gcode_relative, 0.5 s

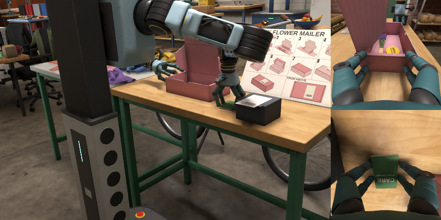R 390 -232 834, 0 0 -100, -14 99 0, 57, tips 18 -38 131, 19 36 131, -19 35 131, -19 -36 131. L 454 145 886, 5 -94 -33, -100 -5 0, 81, tips 20 49 131, 19 -48 131, -19 -48 132, -19 48 132. Base. Camera -612 -980 1282, 62 70 -35, 73 -68 -7

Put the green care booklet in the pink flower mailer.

T1 G91 G1 X0.6 Y-0.2 Z36.4 A0.0 B0.0 C0.0 S34.6
T1 M100 (thumb) 0.0 5.8 -0.7
T1 M100 (index) 0.0 -6.2 -1.0
T1 M100 (middle) 0.0 -6.7 -1.0
T1 M100 (ring) 0.0 6.4 -1.0
T2 G91 G1 X0.0 Y0.0 Z0.0 A0.0 B0.0 C0.0 S82.6
